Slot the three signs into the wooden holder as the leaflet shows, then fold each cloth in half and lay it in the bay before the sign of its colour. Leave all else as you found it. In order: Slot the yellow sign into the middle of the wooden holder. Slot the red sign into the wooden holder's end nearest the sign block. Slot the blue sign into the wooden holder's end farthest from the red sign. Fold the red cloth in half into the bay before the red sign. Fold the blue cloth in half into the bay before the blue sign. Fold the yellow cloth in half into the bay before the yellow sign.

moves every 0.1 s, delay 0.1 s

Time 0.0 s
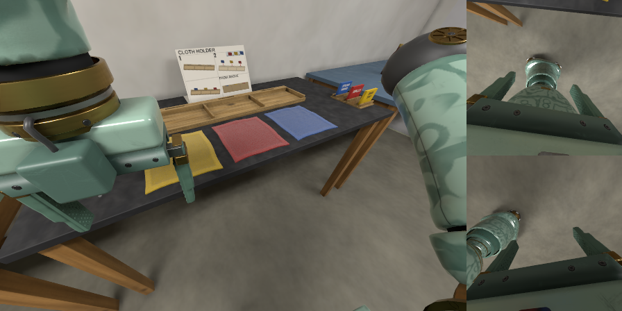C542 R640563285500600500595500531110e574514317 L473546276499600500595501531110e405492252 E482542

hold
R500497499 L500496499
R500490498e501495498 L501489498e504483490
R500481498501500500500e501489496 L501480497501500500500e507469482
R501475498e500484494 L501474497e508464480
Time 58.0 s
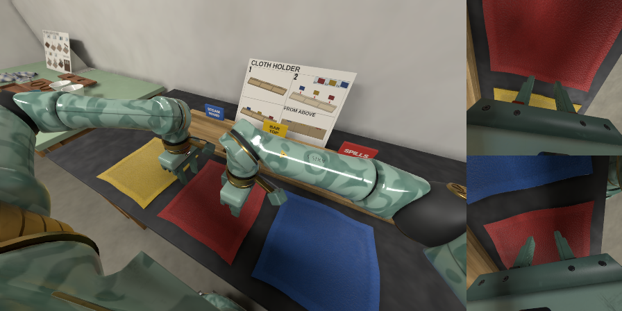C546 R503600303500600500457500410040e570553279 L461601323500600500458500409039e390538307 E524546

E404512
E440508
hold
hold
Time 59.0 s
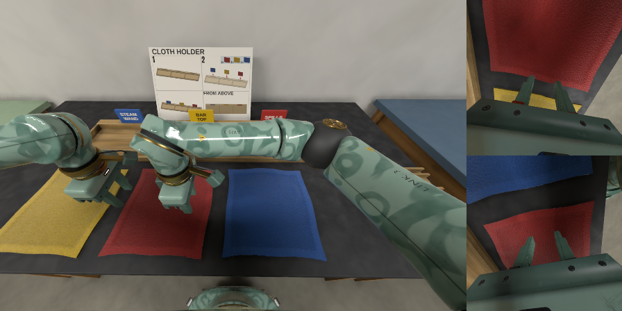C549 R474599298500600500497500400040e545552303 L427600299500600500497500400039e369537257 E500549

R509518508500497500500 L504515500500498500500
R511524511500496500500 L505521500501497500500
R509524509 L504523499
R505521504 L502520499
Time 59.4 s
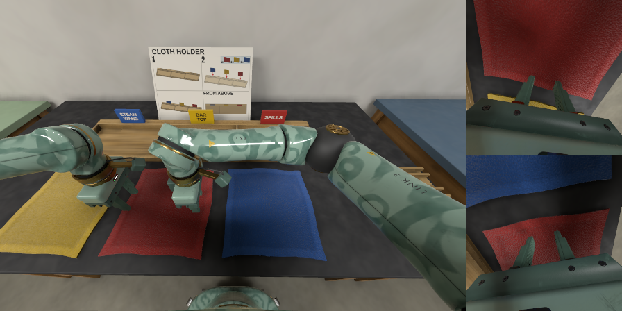C549 R478607301501600500501500400040e549556303 L429607299500600500500500400039e369539259 E500549

R501515501500500501500 L500514500500499500500
R500509499 L500509500
R500506499 L500504500
hold
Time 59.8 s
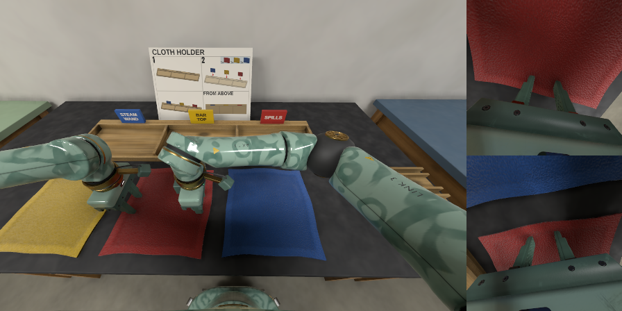C549 R479611303500600501501501400040e550559303 L429612300500600500501500400039e370541260 E500549

hold
R500505499499500500490 L501503500500500500490
R499505499499500500490 L501503500500500500490
R498504499499500499490 L502503500500500500490
R498504499499500499490 L502503500500500500490
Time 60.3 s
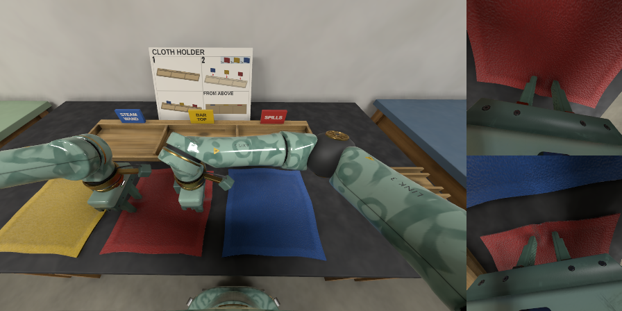C549 R479611303500600501501501400032e550559303 L429612300499600500501500400030e370541261 E500549

R498503498499500500490 L502503500500500499490
R498503498499500501490 L502503501500500499490
R498503499499500501491 L502503501500500499490
R498503499499499500493 L501503500500500500494
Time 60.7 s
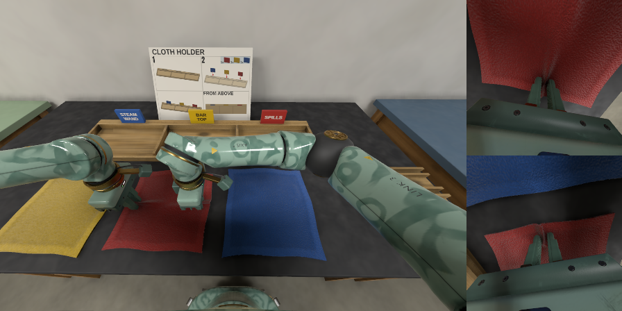C549 R478611303500600501501501400014e550559303 L429612299500600500501500400013e370541261 E500549

L501503500501500500494
hold
L501503500500500499500
hold
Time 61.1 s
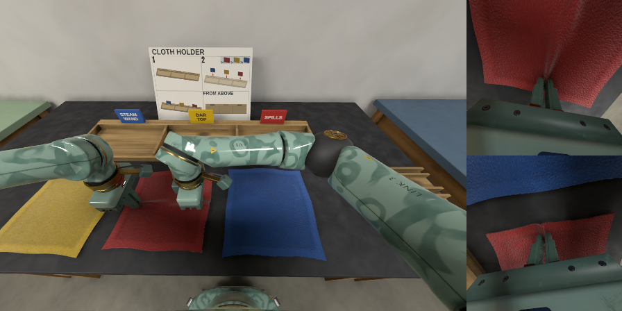C549 R478611303500600500501500400006e549559303 L430612300499600501501501400006e370541261 E500549

L501503500500500499490
hold
hold
R500498498 L500498500
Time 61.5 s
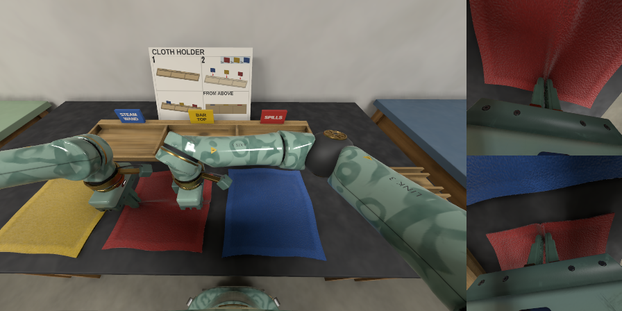C549 R478611303500600500501500400006e549559303 L430612300500600500501500400004e370541261 E500549

R500492498 L500491499
R500480499 L500479499
R500467500e499483503 L500467499
R501458501501500500500 L500459501501500500500
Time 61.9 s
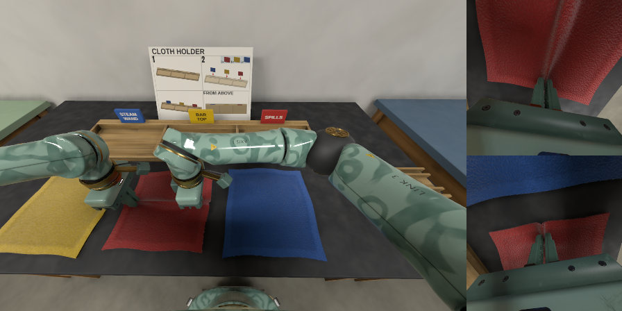C549 R478607302500600500501500400006e550556303 L430608299500600500501500400004e370540259 E500549

R501455502502500500500 L500455502502500501500
R501452506505500500500 L500452505504500501500
R501450508507500500500 L500450507506500500500
R500453508507500500500 L500452508507500500500
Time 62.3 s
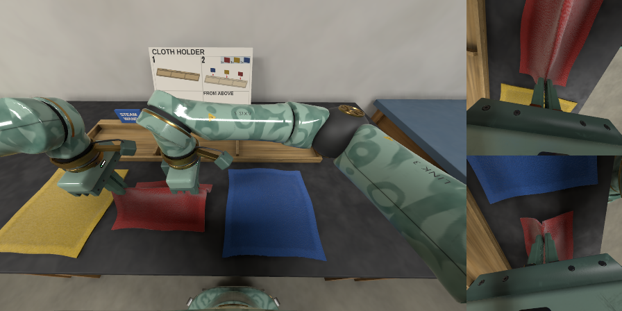C549 R478589303500600503501503400006e549544305 L430590301500600504501504400004e369534258 E500549

R500459507506500500500e497470499 L500458508507500500500
R500470506505500500500e496478498 L500469506505500500500
R500482504503500499500e499488499 L500481504503500500500
R500491502e499494499 L500491502e501494500
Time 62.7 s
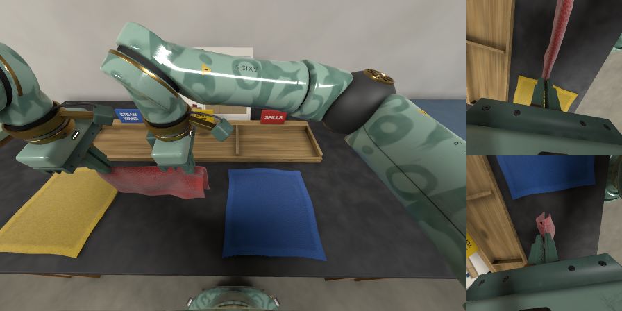C549 R478572307500599512501512401006e548531305 L430572304500599513501513401004e370528257 E500549

R500497501501500500500e500498500
hold
L500500499
hold
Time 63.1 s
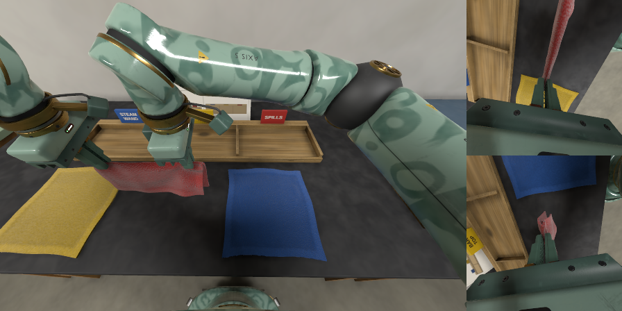C549 R478569307500599514501514401006e548529305 L430570304500599514501514401004e370527257 E500549

R500500499
R503500501 L504500502501500500500
R509500505501500500500 L509500505502500500500
R520500513502500500500 L519499512503500500500
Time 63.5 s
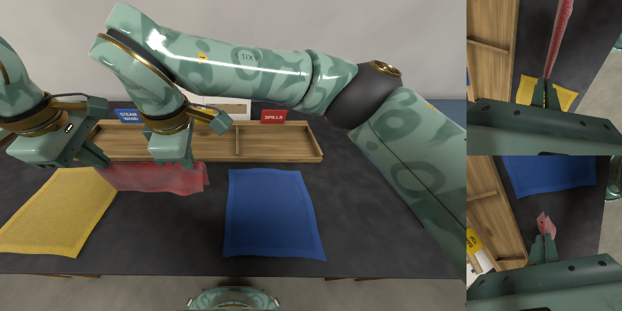C549 R478569307500599514501514401006e549529305 L430570305500599514501514401004e370527258 E500549

R531500521504501500500 L531499520504500500500
R541500527505501500500 L542499527505500500500
R547500531505500500500 L548499531506500500500
R549499532505500500500e547503498 L550498532506500500500
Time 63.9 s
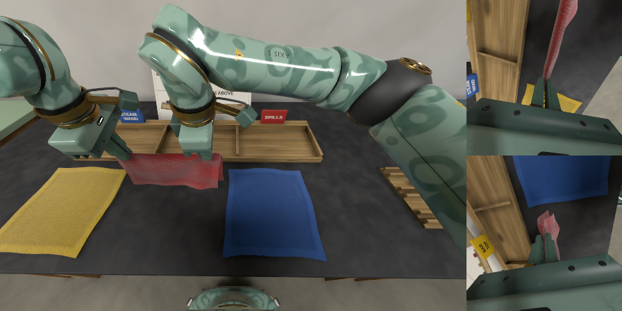C549 R490569315500598519500519402006e561529306 L442570312500598518501518402004e377523270 E500549

R550499532506501500500e546504495 L551499533506500500500
R550500532506501500500 L550499533507501499500
R549500532506500500500 L550499532507501499500
R549500532506500500500 L550498533507500499500
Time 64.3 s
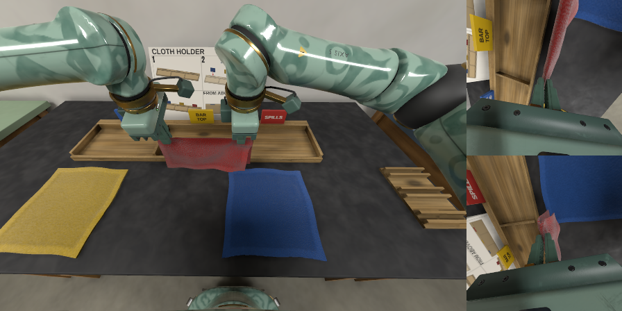C549 R511569328500596526500526404006e580530304 L462570326499597526500526403004e394520287 E500549

R549499532506500500500 L550498533507500500500
R549499532506501499500 L550498533507501500500
R548499532506501499500 L550499533507501499500
R548499532506500500500 L550498533507500499500
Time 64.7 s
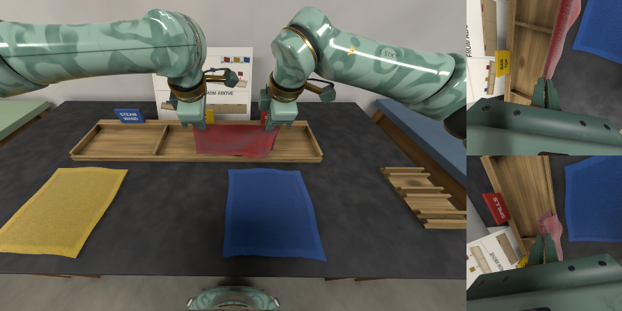C549 R532569342500594534500534406005e597531298 L483570339499594533500533406004e414519299 E500549

R549500533506500500500 L551498533507500499500
R549500533506501500500 L551498534508501500500
R547500534507501500500 L548499535508501500500
R542501537509501500500 L542502538509500499500
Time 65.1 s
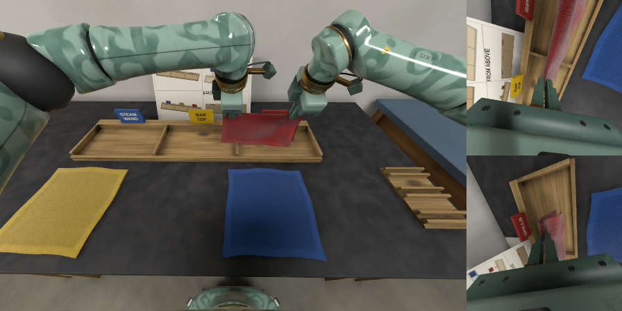C549 R552569355500591541500541409005e608533291 L504569353499591541499541409004e436522304 E500549

R534506540510500500500 L534505541512500499500
R521510542512500500500e500520500 L523509543514500499500
R509513543515500500500 L510512544516500500500
R501518533514501500500 L502517535514500500500
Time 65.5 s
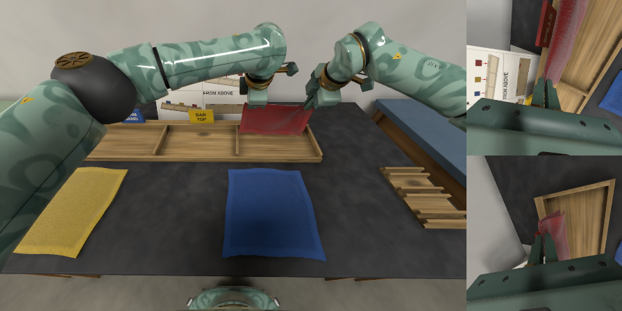C549 R567571372501585553499553415005e612538289 L518572369500585553500553415004e455528305 E500549

R498522515509501500500 L499522516510501500500
R497524496 L499524497
R498524482 L499524484501500500500e488507502
R499524476500500501500 L499525477e489505502
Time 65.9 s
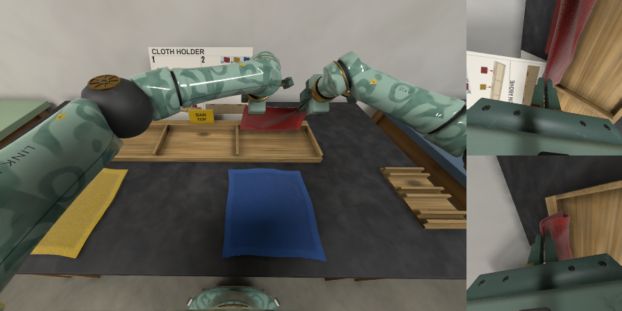C549 R568580379501578563499563422005e611546288 L519581377500577564499564423004e457535305 E500549

R499524473498500501500 L499524474498500500500
R499524472497500500500 L499525472497500500500
R499524472497500500500 L499524472497500500500
R500523472498500500500 L499524473497500500500
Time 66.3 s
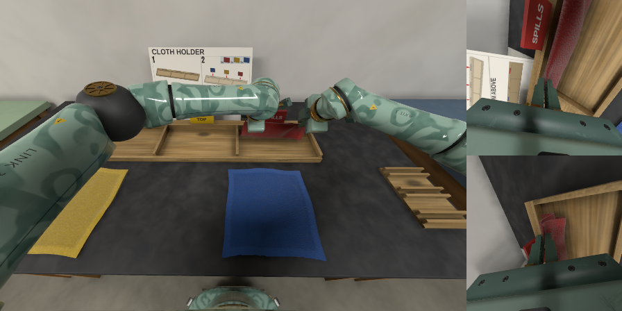C549 R568591369501579562499562421005e617551283 L519591367500578563499563422004e452537306 E500549

R500523472498500500500 L500524473497500500500
R500522473497500500500 L500523473497500500500
R500522475497500500500 L499522475
R500518480498500500500 L499517480498500500500
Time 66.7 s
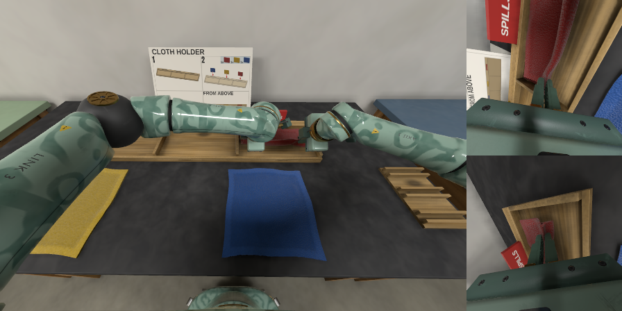C549 R567601358501581559499559419005e621554278 L519601356501580560499560420004e450541306 E500549

R499512486 L499513486
R500505492499500500517 L500506492499500501519
R500501496 L500501496
L501498498
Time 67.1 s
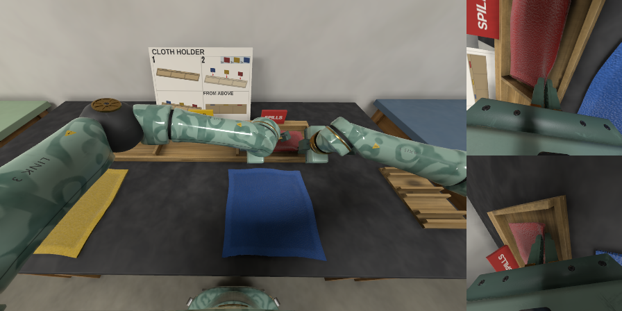C549 R567606352501582558499558418008e623556275 L519607350500581558499558419012e449544306 E500549

hold
hold
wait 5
L499499499
L499498499
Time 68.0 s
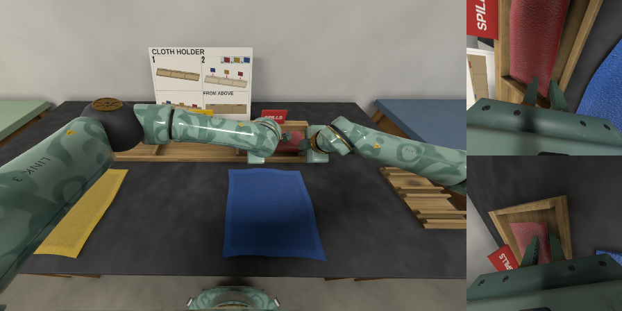C549 R567605352501581558499558419021e623556275 L519607350500581558499558419023e449543306 E500549

hold
hold
hold
R500499494498500500505 L500496497499500500504
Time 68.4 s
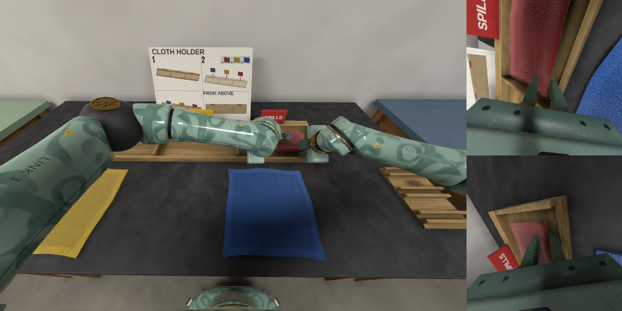C549 R567605352501581558499558419021e623556275 L519606349500581558499558419023e449543306 E500549

R500494491498500500517 L500492494499500500515
R500486487497500500500 L500484488498500500500
R498480479496500500503 L499479477496500500503
R494474465492500500500 L496474465492500500500e492475500
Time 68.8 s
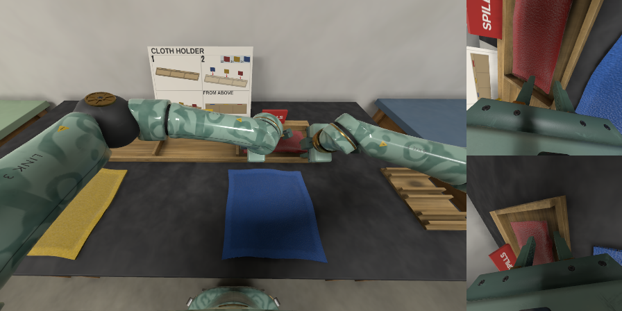C549 R567602349501582557499557418038e623554273 L518602347500582557499557418039e448541305 E500549

R490476456487500500500 L490476460488500500500
R486482455483500500500 L486483458484500500500
R482487452481500500500 L483489456481501501500
R481488448480501500500 L481490453480501501500
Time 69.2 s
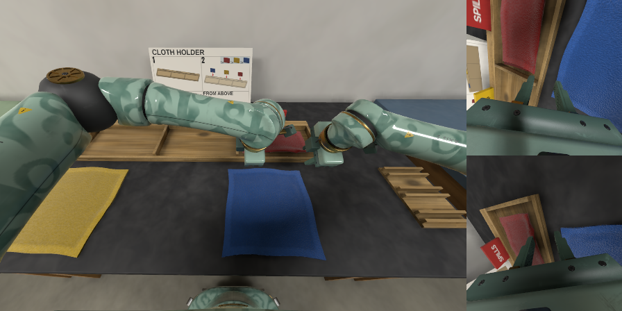C549 R563594332501591541498541409040e625548274 L514594332501591542499542409040e443532306 E500549

R481488446479501500500 L481490450479501501500
R481491446479501500500 L481492450479501501500
R481495448480500500500 L482496451480501501500
R485507454484500500500 L485508457484500501500
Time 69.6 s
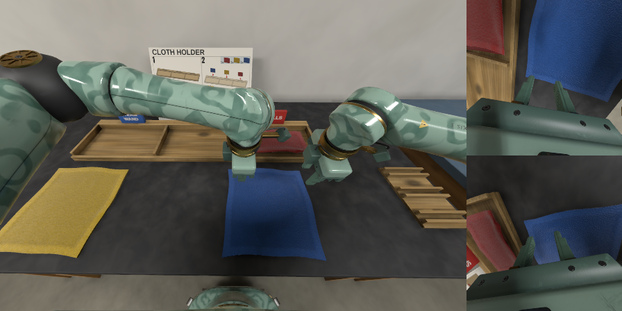C549 R555591311500599514497514401040e622544278 L507591312500599515497515401040e436527305 E500549

R489517463488500500500 L490519465488500501500
R494520476 L494522478
R498516488 L498517489
R499508496 L499508495499500500500
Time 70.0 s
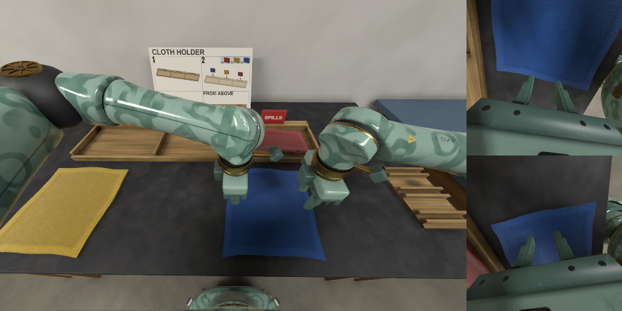C549 R551597298500600500497500400040e620548280 L503598300499600501497501400040e432530305 E500549

hold
R500500500 L500500499
R500500499
hold
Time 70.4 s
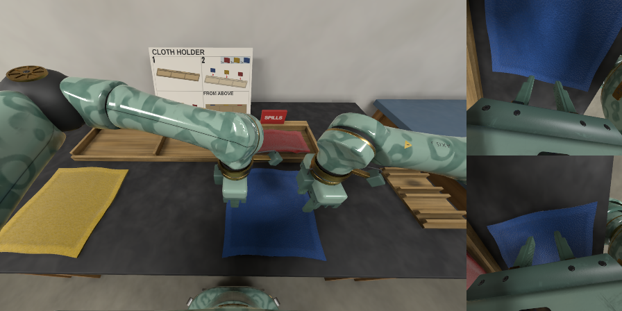C549 R551599298500600500497500400040e620549280 L503599299499600500497500400040e432531306 E500549

hold
R503506502 L501507500
R506515505 L502515500500499499500
R507524506 L503525500
R507529505500499500500 L503529500e502526501
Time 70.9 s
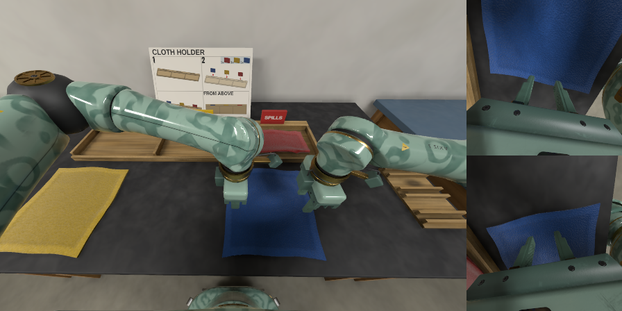C549 R552602299500600500497500400040e621550279 L503602299500600500497500400040e432534306 E500549

R504523503 L501525500500499500500
R502515500 L500516500
R500506499 L500506500
hold
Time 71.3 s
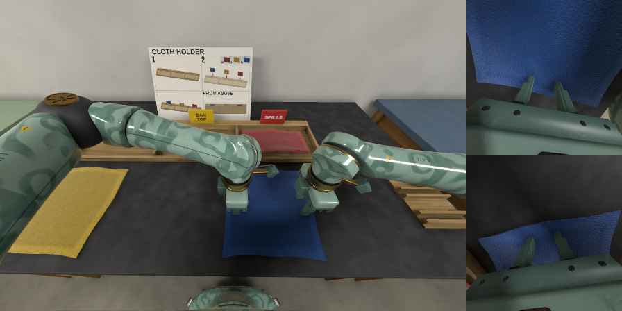C549 R554611300500600500498500400039e621554277 L504612299500600500498500400040e433542306 E500549

hold
hold
R499503499499500500490 L501502499500500500490
R499503499499500500490 L501502500500500500490
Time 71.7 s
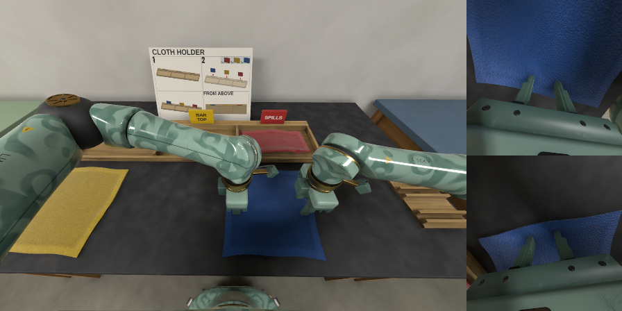C549 R554611300500600501498501400039e622554277 L504612300500600500498500400039e433542306 E500549

R498503499499500501490 L501502500500500500490
L502503500500500500490
R497503499 L502503500500500500490
L503502500500500499490
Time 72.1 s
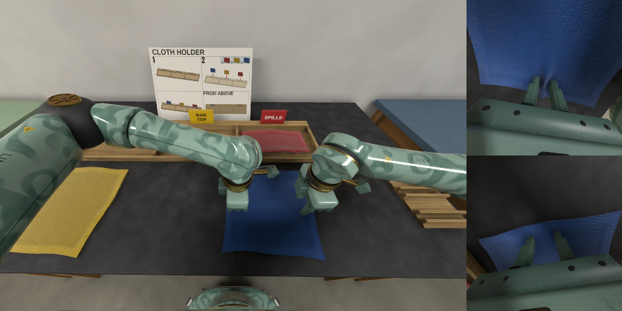C549 R554611300500600500497500400035e622554277 L504612300499600500498500400020e434542306 E500549

R498503499500500500490 L502503500500500499494
R498503499500500500490 L502503500500500499494
R498503499499500500490
R498503499499500501490
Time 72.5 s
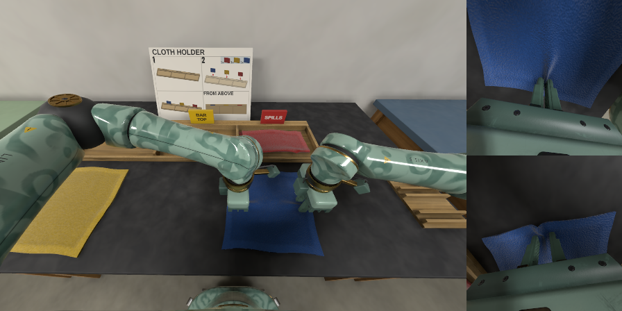C549 R553611300501600501497501400013e621555278 L505612300500600501498501400005e434542306 E500549

R499503500499499501494
R499503500500499501494 L501503499499500500490
R500503500500500500500
hold
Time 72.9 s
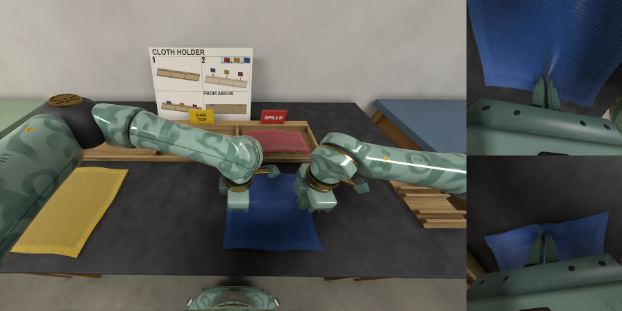C549 R553611300500600500498500400006e621555278 L505612300500600500498500400004e434542306 E500549

hold
R500498500500500501490 L501498499
R500491500 L501491499
R500479500500500500500 L500479500
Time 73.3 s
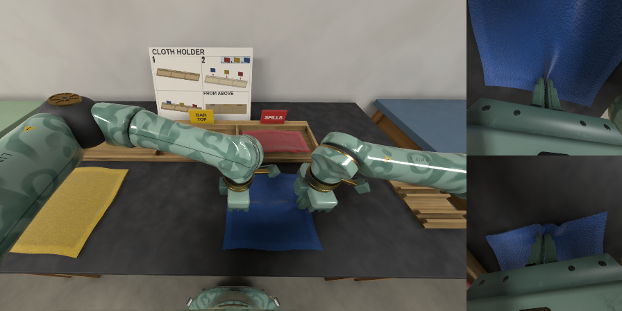C549 R553610300500600500498500400004e621554277 L505611299500600500498500400004e434542306 E500549

R500468499 L499467500
R500459500 L499459500502500500500
R501454503502500500500 L500454502503500500500
R501451506505500499500 L500451505504500500500
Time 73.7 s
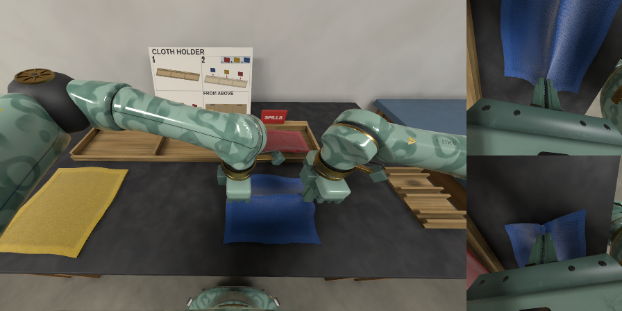C549 R553596300500600501497501400004e622548278 L505597300500600502498502400004e433532306 E500549

R500450508506500499500 L500449507506500500500
R500454508507500499500 L500453508507500500500
R500459508506500500500 L500458507507500500500e499472492
R500469506505500500500 L500469505505500500500
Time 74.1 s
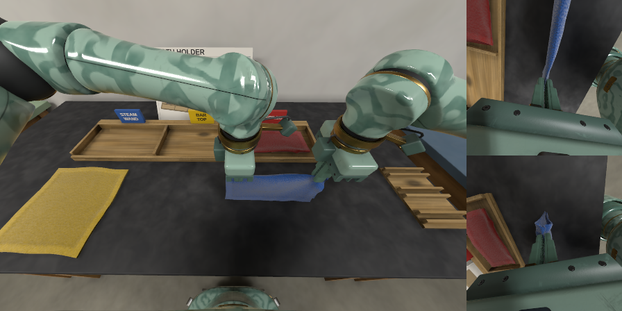C549 R553576303500599510497510401004e621537280 L505577303501600510498510400004e433517303 E500549

R500481504503500500500 L500481504503500500500
R500491502 L500491502
hold
hold
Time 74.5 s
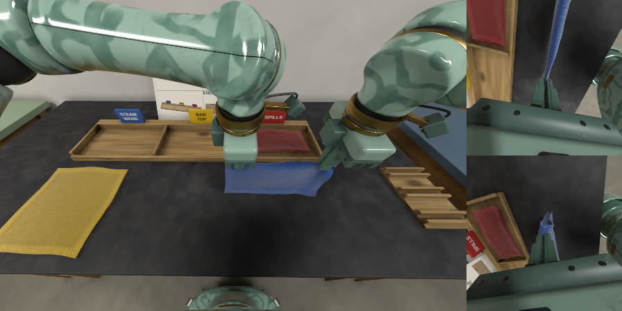C549 R553568305500599513497513401004e620532280 L505569304501599513498513401004e432510301 E500549

R500500500501499500500 L500500500501500500500
hold
hold
R500500499
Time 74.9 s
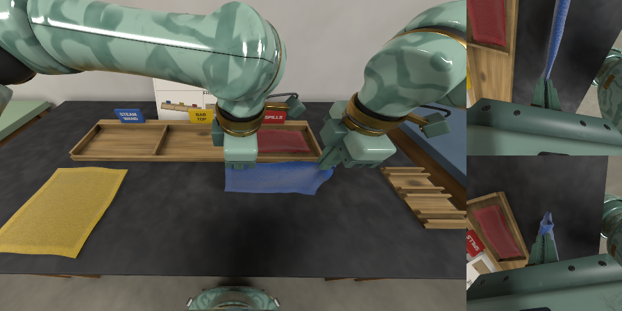C549 R553569305500599514498514401004e620532280 L505569304501599514498514401004e432510301 E500549

hold
hold
L500501500
hold
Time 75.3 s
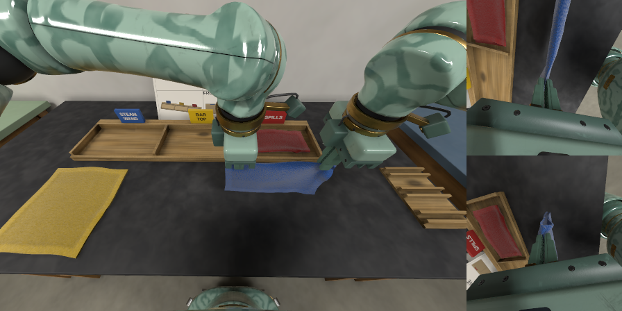C549 R553569305500599514498514401004e621532280 L505570304501599514498514401004e432510301 E500549

hold
hold
hold
B500503500
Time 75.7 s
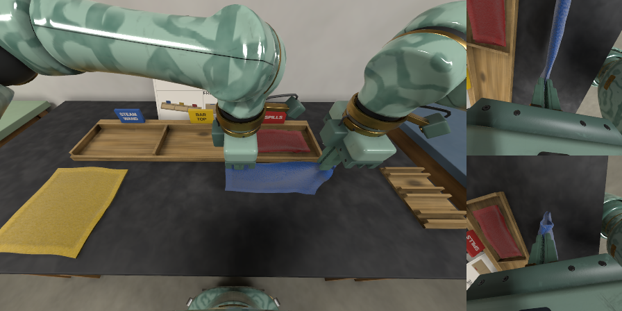C549 R553569305500599514498514401004e621532280 L505570304501599514498514401004e432511301 E500549

B500510500
B500521500
B500533500
B500543500
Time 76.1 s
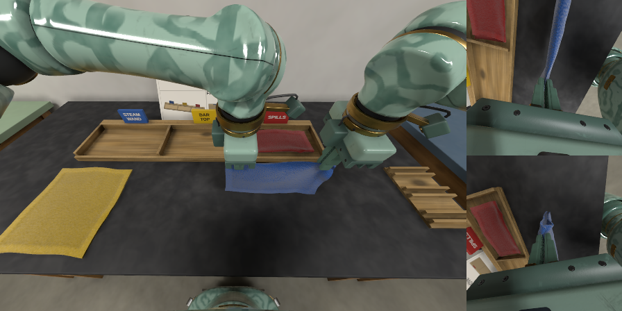C549 R553569305499599514498514401004e622532280 L505570304500599514498514401004e433510301 E500549

B501551500
B501558499
B501562499
B500564499
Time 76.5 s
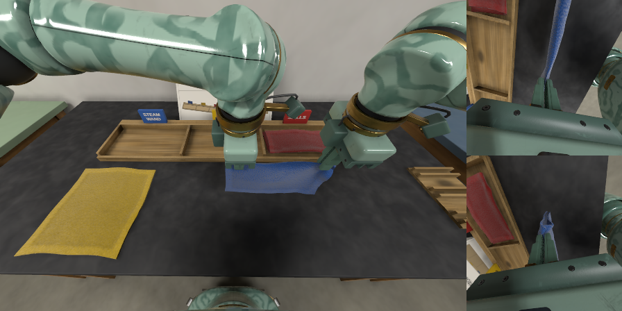C549 R553569305500599514498514401004e624532280 L505570304501599514498514401004e435510301 E500549

B500566500
B500564500
B501558500
B501552499
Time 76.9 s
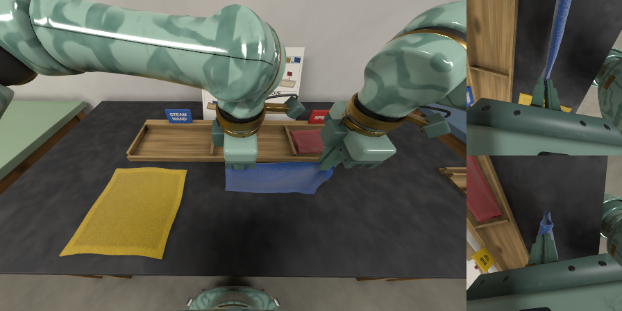C549 R553569305500599514498514401004e624532280 L505570304501599514498514401004e436511301 E500549

B501545499
B500535500
B500524500
B500513500
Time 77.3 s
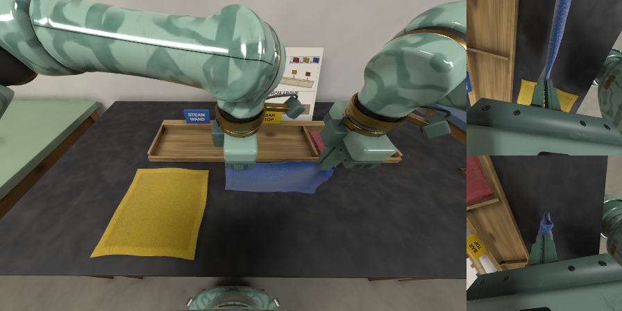C549 R553569305500599514498514401004e623532280 L505570304501599514498514401004e434511301 E500549

hold
hold
hold
hold
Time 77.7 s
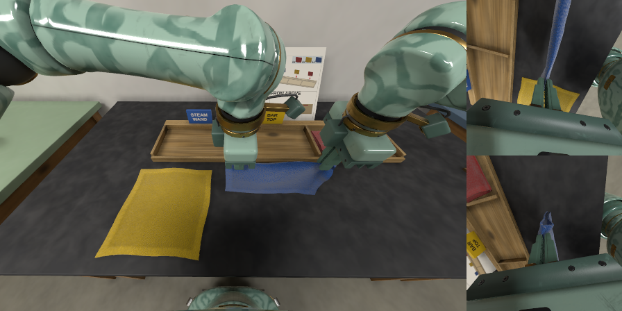C549 R553569305500599514498514401004e620532280 L505570304501599514498514401004e432511301 E500549

hold
hold
R496499504501500500500 L496499504501500500500
R489499510502500500500 L489499509502500500500
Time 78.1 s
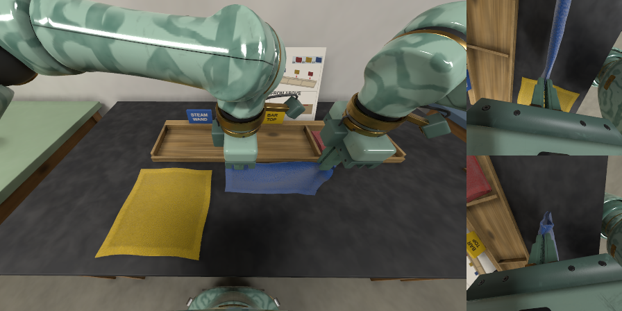C549 R553569305500599514498514401004e620532280 L505570304501599514498514401004e432510301 E500549

R478500519504500500500 L478500519504500500500
R469500528505500500500 L470500528505500500500
R462499534506500500500 L463499535506499500500
R459499538507499500500 L459499538507499500500
